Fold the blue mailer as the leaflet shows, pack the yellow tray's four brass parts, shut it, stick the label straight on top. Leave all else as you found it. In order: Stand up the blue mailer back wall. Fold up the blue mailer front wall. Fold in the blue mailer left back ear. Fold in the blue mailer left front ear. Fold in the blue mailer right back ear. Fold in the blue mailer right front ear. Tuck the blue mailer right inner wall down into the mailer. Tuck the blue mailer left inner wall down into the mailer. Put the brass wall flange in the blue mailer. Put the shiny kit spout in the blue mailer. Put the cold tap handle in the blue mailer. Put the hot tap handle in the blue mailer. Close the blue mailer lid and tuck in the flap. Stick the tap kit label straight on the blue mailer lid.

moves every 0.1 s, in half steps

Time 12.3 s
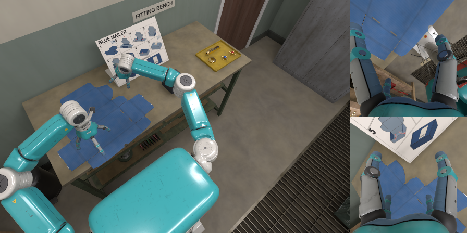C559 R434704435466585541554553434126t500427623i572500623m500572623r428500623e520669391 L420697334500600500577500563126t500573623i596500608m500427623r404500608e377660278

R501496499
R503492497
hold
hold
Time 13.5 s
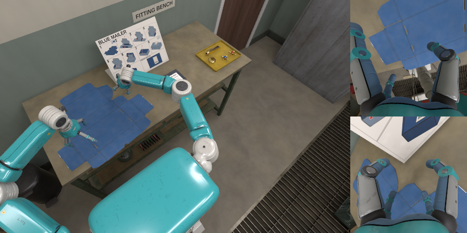C559 R431726436466585541554553435096t500444623i553500623m500553623r447500623e518680391 L398702342497599516534486593095t500556624i596500608m500447624r404500608e370661268

Rt500506500i489500500m500489500r511500500 L417518527520440498500t500494500m500511499e483522481
Rt500508500i496500500m500496500r504500500 L417520527520438498500t500493500m500504500e484526482
Rt500509500i496500500m500496500r504500500 L417520527518438499500t500492500m500504499
Rt500509500i497500500m500497500r503500500 L417520527518440499500t500492499
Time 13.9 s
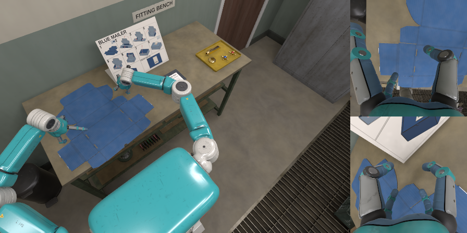C559 R431727437466585541555553435076t500454623i544500623m500544623r456500623e518680391 L377708349487595528485471594077t500546624i596500608m500456623r404500608e367666264

Rt500502500i490500499m500490499r510500499 L417522527520440498500t500501500i499500501m500507500r501500501
Rt500502500i498500500m500498500r502500500 L418526529520440498500t500491499i497500503m500518496r503500503
Rt500508499i491500499m500491499r509500499 L422536530517444498500t500497500i500500501m500504500r500500501
Rt500502500i503500500m500503500r497500500 L442556528513458499500t500491499i497500502m500508498r503500502
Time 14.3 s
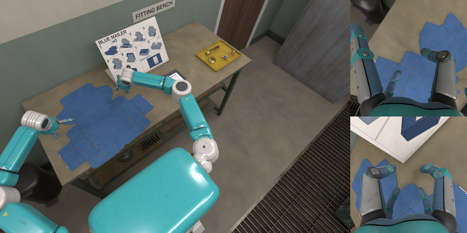C559 R431727437466585541555553435063t500460623i537500623m500537623r463500623e518680391 L359715355476592532447460575060t500540623i596500609m500467621r405500609e366670265

L463572525508476500500t500501499i501500499m500491501r499500499
L481568517504490502500t500502499i503500498r497500498
L491554511i502500498r498500498
L500528506500500500500i502500498r498500498
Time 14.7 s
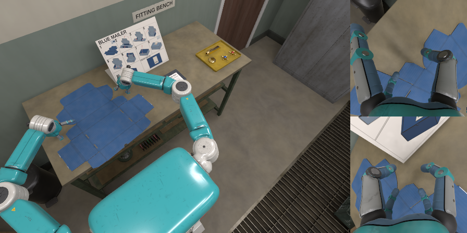C559 R431727437466585541555553435069t500458623i541500623m500541623r459500623e518680391 L355729359473591533442458570068t500541622i595500610m500460622r405500610e367678269

Lm500498500
hold
Li501500499r499500499
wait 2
L501494499
L501492499
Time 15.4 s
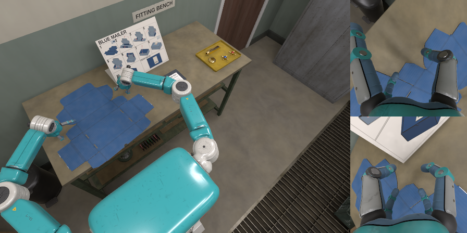C559 R431727437466585541555553435070t500458623i541500623m500541623r459500623e518680391 L355729359473591532442458570069t500541622i596500608m500459622r404500608e367679269

hold
hold
hold
R505520493 L504520496
R508542488500502500500 L509540495501500501500
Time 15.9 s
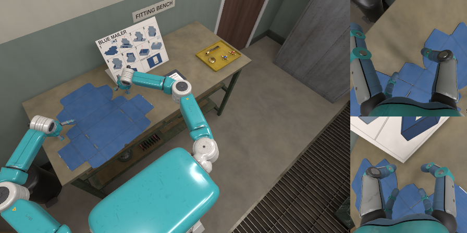C559 R431729436466585541555553435070t500458623i541500623m500541623r459500623e518681391 L356730359473591533442458570069t500541622i596500608m500459622r404500608e367679269

R509544486 L513544496
R506530483 L516530497
R508516476 L524516494
R508508471 L527506491
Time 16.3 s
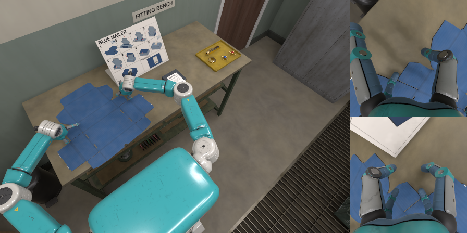C559 R432737432466585542554553435070t500458623i541500623m500541623r459500623e521685392 L359738358473590533443457570069t500541622i596500608m500459622r404500608e367683268

R510502469497500500500 L519500488
R513500469494500497500 L509500483
R516500464494500497500 L502498479m500497501
R517500460496500496500m500504501 L501498477
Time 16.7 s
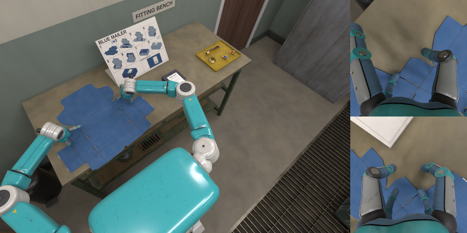C559 R435737426467586539555551434067t500458623i541500623m500539623r459500623e524684393 L362738355473591533443458570067t500541622i596500608m500461622r404500608e366683266

R519500456495500494500m500505501 L503498476m500495501
R519500456493500495500m500506501 L503498473
R519502456493500495500 L503498473m500494501
R518502457493500495500m500507500 L503498476
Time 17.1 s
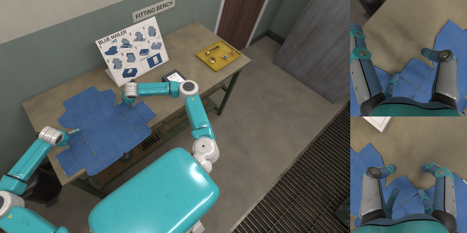C559 R439738417471589536557546432067t500458623i541500623m500538623r459500623e527684393 L362738350473591533443458570067t500541622i596500608m500461622r404500608e363682261

R516502464493500495500 L501498480
R511502471m500508501 L502498485m500494500
R506500483499500499500m500509501 L502498490m500493500
hold
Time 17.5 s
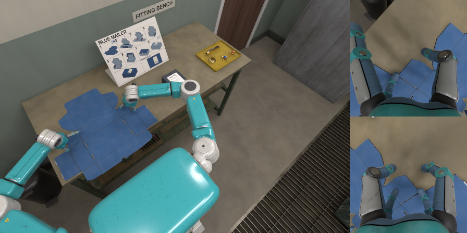C559 R441738411473590533558543431067t500458623i541500623m500539623r459500623e529683394 L362738347473591533442458570069t500541622i596500608m500459622r404500608e362682258

Rm500509501
Rm500510501 Lm500494501
R500498500t500504500i496500500m500500501r504500500 L500496500t500503501m500490501
R499476499t500505500i495500500m500496500r505500500 L497474500m500489502
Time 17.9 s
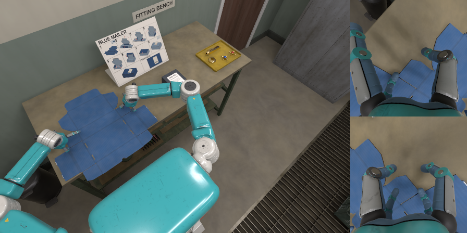C559 R442738411473591533558542430066t500460623i540500623m500539623r460500623e529683394 L362738347473591533442458570073t500543623i596500608m500457622r404500608e362682258

R498456489499504501500t500505500i495500500r505500500 L493452501501496499500t500503501
R501456453495516507500t500502500i498500500m500498500r502500500 L490440509508478482500m500498500
R507476418492526510500t500507498i491500498m500491498r509500498 L488444516512458462500m500504499
R509488400491530511500t500502500i498500500m500498500r502500500 L488460522514446450500m500505500
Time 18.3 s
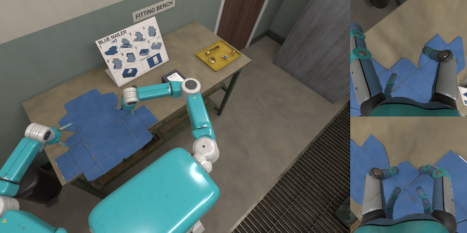C559 R442731401473590533548542423057t500465623i535500623m500535623r465500623e529680394 L360728349481592533427464558080t500545623i596500608m500451623r404500608e362679259

R509494394490530509500t500505499i494500499m500493499r506500499 L489480524515440446500m500504500
R511496393490532509500t500498501i502500501m500502501r498500501 L489490524517438444500e502514509
R509496391491532511500 L490488522517438444500
R509496394491532511500 L490488522515438446500
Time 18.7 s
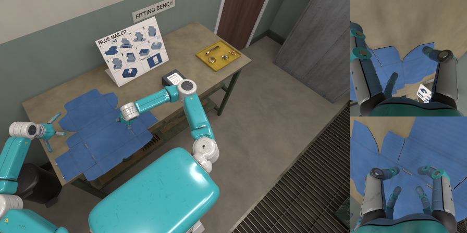C559 R444730376473590533523540411054t500466623i534500623m500533623r466500623e524681393 L358724355505591542400501508077t500545623i596500608m500455623r404500608e363681260

R509496394490532512500 L490490522515438446500
R509496394490532512500 L490490522517438444500
R509498394490532509500 L492490521517438444500
R506500397490530509500e435508473 L491490519517438444500
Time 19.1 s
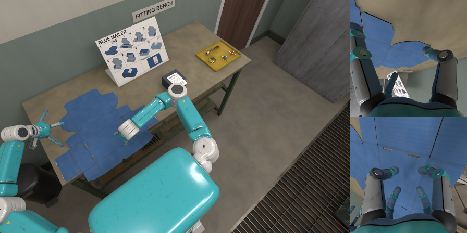C559 R446730353473590533498534406056t500465623i534500623m500534623r466500623e513685389 L356723361517579558416543466077t500545623i596500608m500455623r404500608e363687259

R505506404492526510500e434488469 L490490522515438446500
R498520423494518505500e441494470 L493488522515438446500
R491532443497510503500e453514475 L493490522515438446500
R489536464 L492496521517442447500
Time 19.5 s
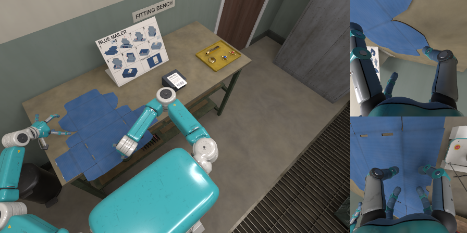C559 R445735338473590533486531406056t500465623i534500623m500534623r466500623e500685382 L354721366516564575462574445077t500545623i596500608m500455623r404500608e362692256

R491530478 L493500522516446453500
R498526489 L496522517514462465500
R500520497 L499538514511478479500
R500520500m500501500 L498548510508490490500
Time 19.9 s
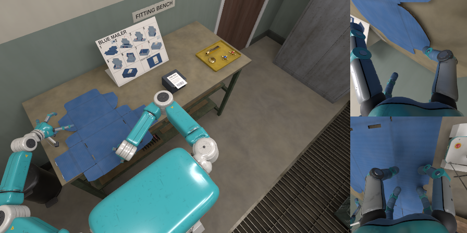C559 R444741336473590533486531406055t500465623i534500623m500534623r466500623e497689380 L353727370510553584494585447077t500545623i596500608m500455623r404500608e362698254

R501520499 L498542507506498497500
R501512499m500502500 L500524503504500499500
R501504499
Ri502500500
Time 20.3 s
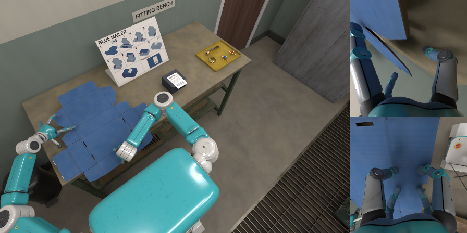C559 R444743336473590533486530406056t500465623i534500623m500534623r466500623e497690380 L353731371510551585495586449077t500545623i596500608m500455623r404500608e363702254

hold
L501496499500500503500
Ri502500501m500502501 L510486499505498512500
L521476500510498520500
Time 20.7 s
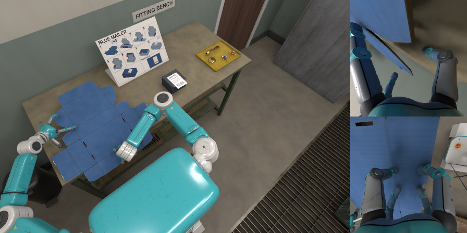C559 R444743336473590533486530406056t500465623i534500623m500534623r466500623e497690380 L354730371506550587490587451077t500545623i596500608m500455623r404500608e363702253

Ri502500501m500503501 L531478507509498516500
L535486517505500509500
L533494524e512514522
R500496500 L527496521e519536524
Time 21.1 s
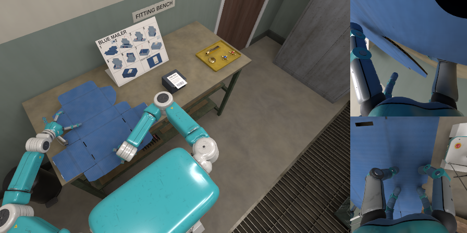C559 R444743336473590533486530406056t500465623i535500623m500535623r466500623e497690380 L360728374504547588485588454077t500545623i596500608m500455623r404500608e363701255

R501484499m500502500 L515498511500498500500e515532513
R500472497
R493468498504496504500
R482470501509492510500m500499500
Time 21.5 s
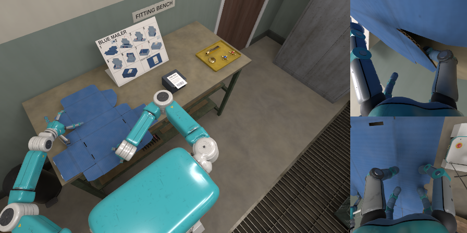C559 R443738336470589534487532406058t500465623i536500624m500536623r466500623e497688380 L362728376503547588485588454077t500545623i596500608m500455623r404500608e365705256

R459474505520486522500i499500500
R437478508530480533500
R425480509536476537500m500499500 Lt500499500
R420480510538476539500
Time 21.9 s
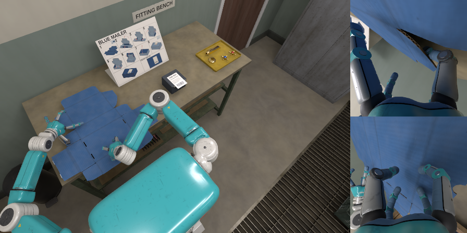C559 R428734338445570546491550414057t500465623i535500624m500535623r466500623e493684377 L362728376503547588485588454077t500545623i596500608m500455623r404500608e365705256

R427490509531478534500
R440502511522484524500
R457514509511492512500
R474522507504498504500
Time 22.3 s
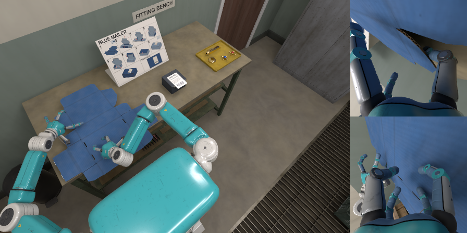C559 R416735341432555548491560420057t500465623i534500623m500535623r466500623e490684374 L362728376503547588485588454077t500545623i596500608m500455623r404500608e365705256

R489524502
R497522500i502500500 L501496499501502501500
R500518500 L506490492511514509500
Ri505500501m500504501 L511484485522528518500
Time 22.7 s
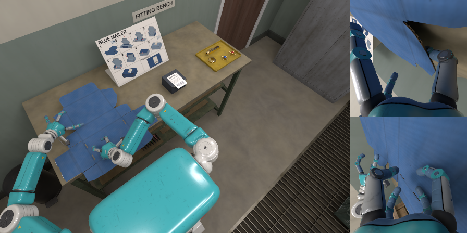C559 R415736341431554548491560421053t500465623i531500622m500531622r466500623e489686374 L363727375507542590478589460078t500546623i596500608m500455623r404500608e365706255

R501514501 L514482479529534523500
Ri506500501m500505501 L515478478531536526500t500498500e510550475
Ri507500501m500506501 L515474472531540531500e518560481
Ri508500502m500507502 L520468468531540537500t500497500e519552485
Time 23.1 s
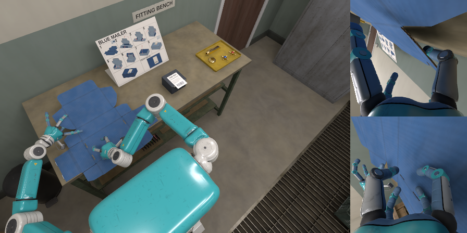C559 R415736341431554548491560420053t500465623i531500622m500531622r466500623e489686374 L367722370526525593453588490078t500546623i596500608m500455623r404500608e366715250

Ri509500502 L523464466529540544500
Ri510500502m500508502 L526464463527538548500t500496499
Rm500509502 L527468462525536548500
Ri511500502 L529470460523536549500t500495499
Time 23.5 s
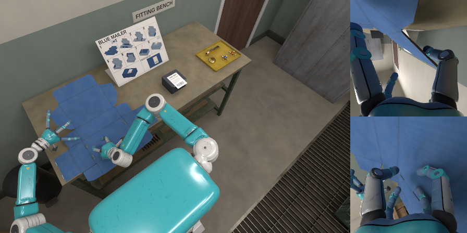C559 R415736341431554548491560421053t500465623i531500622m500531622r466500623e489686374 L373715362544519588428566521078t500546623i596500608m500455623r404500608e368720247

Ri512500502m500510502 L530474456523532552500
Ri513500502m500511502 L533480453523530552500
L533486451522528553500t500495500
Ri514500502m500512502 L536490448523524555500
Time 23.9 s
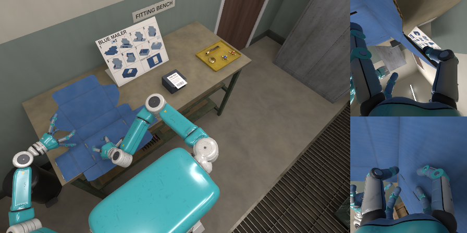C559 R415736341431554548491560420053t500465623i531500622m500531622r466500623e489686374 L380712352554525581416529547077t500545623i596500608m500455623r404500608e366719242

Ri515500502m500513502 L538496447524522556500t500495500
Ri515500502 L538500447523522558500
Ri516500502m500514502 L539508445521518556500
Rm500515502 L541516444523516558500e501508445
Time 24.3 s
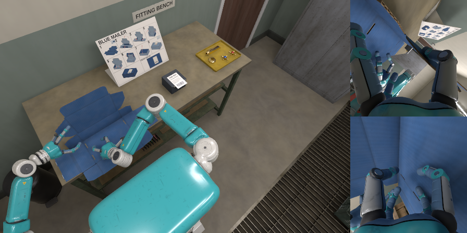C559 R415736341431554548491560420053t500465623i532500623m500532623r466500623e489686374 L389713340552534578421484560076t500544623i596500608m500455623r404500608e365719231

Ri517500502 L538526444524514556500
Ri517500502m500516502 L536532448526512555500
Ri518500502 L533536453524508551500t500497500
Rm500517502 L527536462522504542500
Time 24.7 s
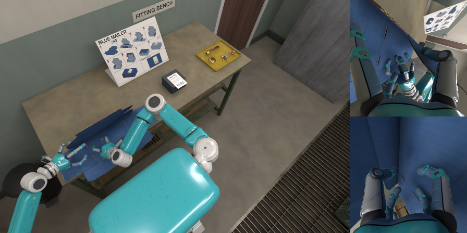C559 R415736341431554548491560420054t500465623i532500623m500532623r466500623e489686374 L396721329543539581440445558075t500543623i596500608m500455623r404500608e367721218

Ri519500501 L518524475514504525500t500498500
Rm500518502 L508508490505502509500
Ri520500501
Rm500518501 L500500500500500500500t500499500
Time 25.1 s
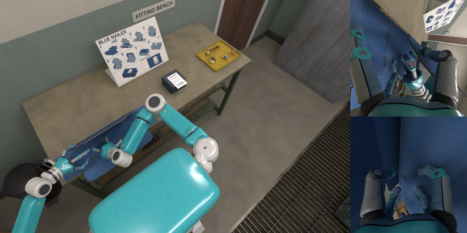C559 R415736341431554548491560420054t500465623i532500623m500533623r466500623e489686374 L398723327541538583445438556075t500543623i596500608m500455623r404500608e368723214

Ri521500501m500519501
L500498500
R504516502499500499500i521500501m500519501 L492490510493498490500t500499500
Ri521500501m500519501 L482478522487498477500
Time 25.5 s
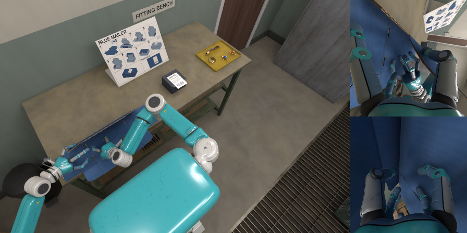C559 R415736340431553548491560420055t500465623i533500623m500533623r466500623e489686374 L397722328542539582442443557076t500544623i596500608m500455623r404500608e368722214

R504516502i521500501m500519501 L470466535479496462500
Ri522500501m500520501 L461458543473492449500
L451458550467488446500t500500499
L442466550466484447500
